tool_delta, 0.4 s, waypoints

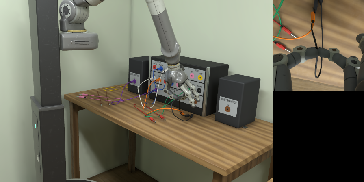R 234 452 1503, 22 96 19, 83 -9 -55, 0, tips 0 -13 158, 30 93 177, 0 6 162, -30 92 177. Camera 599, 1 27 96, 100 -3 0

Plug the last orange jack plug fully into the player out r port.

R523508468500502502501t500511494i500501499m500481487r500501499
